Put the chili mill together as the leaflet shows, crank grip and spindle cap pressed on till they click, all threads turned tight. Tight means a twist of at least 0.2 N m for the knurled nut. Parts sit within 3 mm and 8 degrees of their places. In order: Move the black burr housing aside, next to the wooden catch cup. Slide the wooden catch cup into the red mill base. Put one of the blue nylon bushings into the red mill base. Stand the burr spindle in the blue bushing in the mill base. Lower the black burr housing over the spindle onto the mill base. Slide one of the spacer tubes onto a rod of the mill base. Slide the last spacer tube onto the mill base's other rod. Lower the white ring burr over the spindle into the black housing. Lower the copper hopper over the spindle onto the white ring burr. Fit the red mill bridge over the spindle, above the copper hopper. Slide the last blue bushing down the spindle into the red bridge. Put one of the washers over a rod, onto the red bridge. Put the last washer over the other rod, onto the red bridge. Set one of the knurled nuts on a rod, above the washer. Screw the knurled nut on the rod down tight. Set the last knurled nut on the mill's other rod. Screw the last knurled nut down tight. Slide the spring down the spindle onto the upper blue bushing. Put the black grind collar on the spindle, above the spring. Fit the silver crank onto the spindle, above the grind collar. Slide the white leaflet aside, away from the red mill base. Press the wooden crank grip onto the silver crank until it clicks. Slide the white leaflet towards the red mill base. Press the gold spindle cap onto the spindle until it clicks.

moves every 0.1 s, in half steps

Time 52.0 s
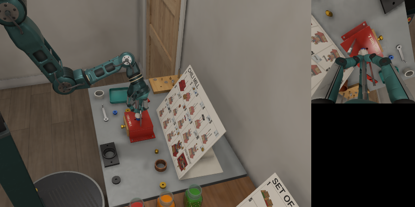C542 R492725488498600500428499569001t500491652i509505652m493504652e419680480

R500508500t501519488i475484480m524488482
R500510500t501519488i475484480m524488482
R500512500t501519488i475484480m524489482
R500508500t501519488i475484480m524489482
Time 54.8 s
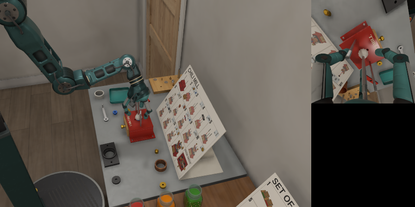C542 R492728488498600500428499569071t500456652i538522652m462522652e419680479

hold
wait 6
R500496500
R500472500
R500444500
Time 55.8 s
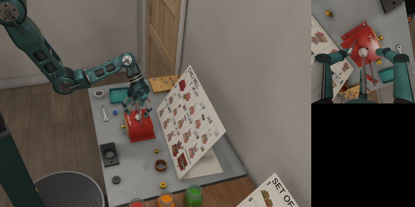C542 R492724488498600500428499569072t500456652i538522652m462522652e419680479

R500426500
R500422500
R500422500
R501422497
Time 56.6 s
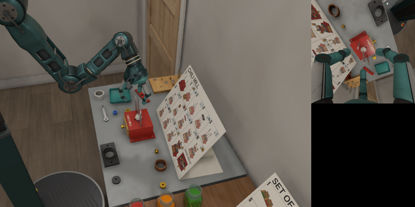C542 R490699476499600498427500568072t500456652i538522652m462522652e426678479

R457558401496496501500
R449568410
R441574422
R435580430
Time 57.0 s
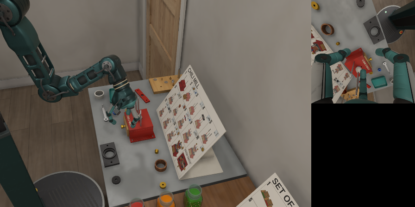C542 R478714457498600497426500567072t500456652i538522652m462522652e409683471

R431584441501502497500
R431588451503502497500
R441594467503502497500
R454594481
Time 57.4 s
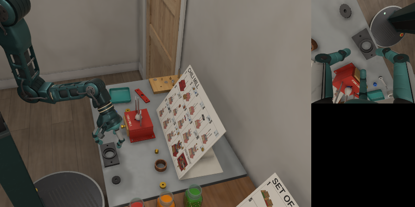C542 R465733448500600500427500568072t500456652i538522652m462522652e389685471

R472576493502502499500
R487554500
R498530501
hold
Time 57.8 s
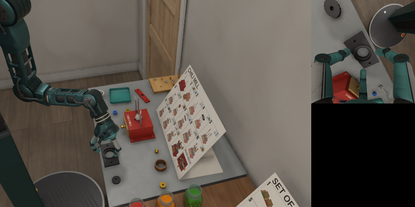C542 R462744447500600501427499568072t500456652i538522652m462522652e385685472

hold
hold
hold
hold
hold
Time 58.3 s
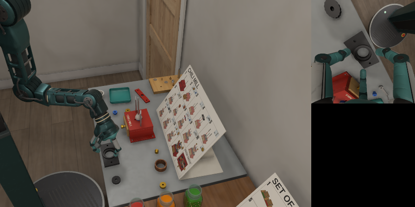C542 R462743447500600500427500568072t500456652i538522652m462522652e385685472

R501514502500498500500
R501528502500496500500
R500532500
R500528500
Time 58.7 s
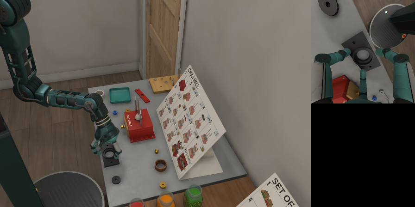C542 R462749447500600500426500567072t500456652i538522652m462522652e385685472

R500516500
R500506500
hold
hold
Rt500505500i496498500m504498500
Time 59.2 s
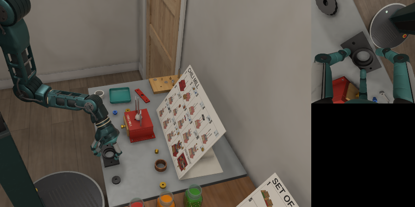C542 R462750447500600501426500567072t500456652i538522652m462522652e385685472

hold
Ri496497500
Rt500505500i496497500m504498500
Ri496497500
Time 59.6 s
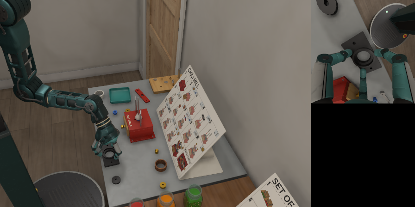C542 R463750447500600500426500567063t500460652i534520653m465520652e385685472

Rt500505500i500500499m504498500
Rt500505500m504498500
Rt500501500
Rt500499500m504498500
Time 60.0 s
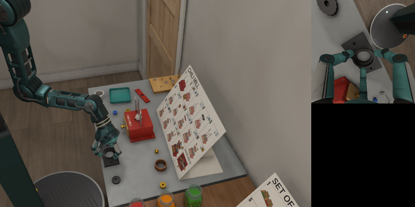C542 R463750447501600500426500567059t500464652i535520652m468518652e385685472

Rt500501499i499500500m501500500
Rt500511497i488493497m512493497
Rt500521493i476486492m522487491
Rt500526490i469482486m530483485
hold
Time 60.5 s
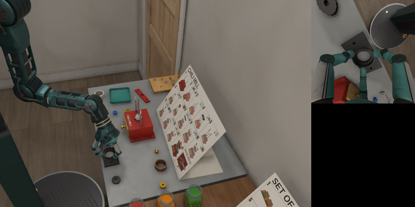C542 R463750447500600500426500567053t500466652i532519651m471517651e385685472

R498492501m528484486
R500478500t500515494i477487490m523487489
R509450496498500501500t500516494i475486489m524486488
R517422494497502499500t500517493i474485488m525486487
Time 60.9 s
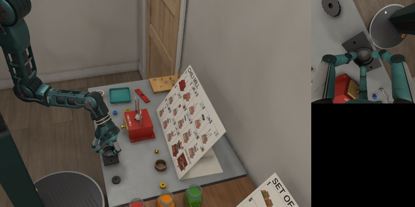C542 R463744447499600500426500567044t500473650i529517651m474515651e385685472

R522400496497502499500
R524384502
R528378513498500501500
R535380530499500503500
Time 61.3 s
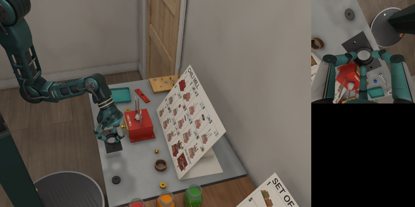C542 R468721447500600498427501568044t500473650i529517651m474515651e393685470

R544392548501498502500
R555408567503498501500
R561424582
R564438596503500501500
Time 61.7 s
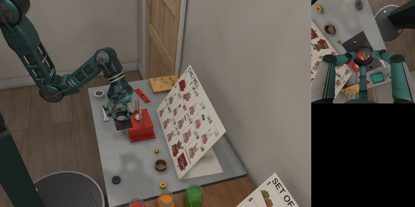C542 R479702461499600499426500567044t500473650i529517652m474515651e413683471

R560452603503502501500
R555462607504502499500
R542484595
R526516569501502497500
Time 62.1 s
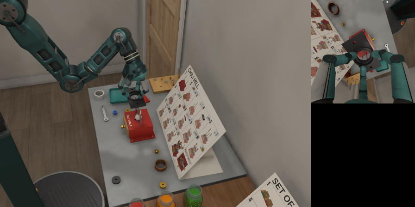C542 R490695483499600500427499568044t500473650i529517652m474515651e427677480

R512536538
R501542515
R498538501
R499536498
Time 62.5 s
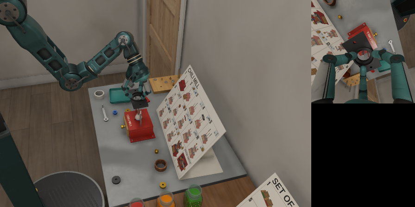C542 R492703488500600500427500569044t500473650i529517652m474515651e425678482

R499526498
R500512500
R500500500
hold
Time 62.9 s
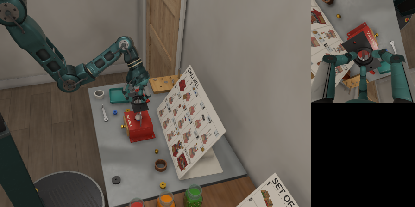C542 R492707488500600500427500569044t500473650i529517652m474515651e423679481

hold
hold
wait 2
R500500500501500502500
R502502499
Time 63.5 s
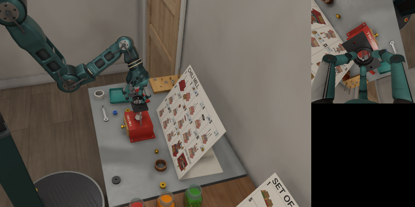C542 R492707488500600501427499569044t500473650i529517652m474515651e423679481

R502504499
R500504500
R498506501
R498504501498500501500
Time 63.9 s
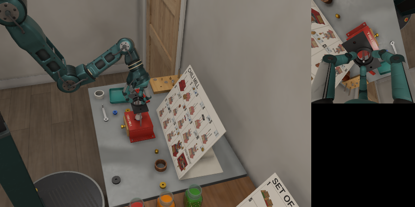C542 R492709488499600501427499569044t500473650i529517652m474515651e423679481

R498502501
R500498500500500500500
hold
hold
